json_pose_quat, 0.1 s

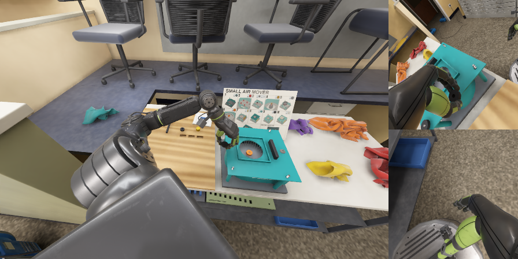R 140 -259 501, 16 70 -69, 54 -65 -53, 96, tips 15 -12 123, 21 106 124, 4 106 125, -13 107 122, -28 104 102. L 407 250 948, 0 -1 -100, -42 91 0, 20, tips 16 -27 124, 24 -59 125, 6 -63 125, -10 -43 56, -22 -42 51. Base. Head 50 47. Camera 71 63 1425, 44 53 -73, 77 -64 0
{"right": {"position": [0.140, -0.259, 0.501], "rotation": [0.345, -0.890, -0.235, -0.183], "gripper": 0.096, "thumb": [0.015, -0.012, 0.123], "index": [0.021, 0.106, 0.124], "middle": [0.004, 0.106, 0.125], "ring": [-0.013, 0.107, 0.122], "little": [-0.028, 0.104, 0.102]}, "left": {"position": [0.407, 0.250, 0.948], "rotation": [0.003, 0.213, -0.977, 0.002], "gripper": 0.020, "thumb": [0.016, -0.027, 0.124], "index": [0.024, -0.059, 0.125], "middle": [0.006, -0.063, 0.125], "ring": [-0.010, -0.043, 0.056], "little": [-0.022, -0.042, 0.051]}, "base": [0.000, 0.000, 0.000], "head": [0.877, 0.813]}

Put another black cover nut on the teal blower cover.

{"left": {"position": [0.427, 0.200, 0.952], "rotation": [0.000, 0.213, -0.977, 0.005], "gripper": 0.005, "thumb": [0.016, -0.041, 0.120], "index": [0.022, -0.054, 0.123], "middle": [0.006, -0.055, 0.121], "ring": [-0.011, -0.042, 0.056], "little": [-0.021, -0.042, 0.051]}}
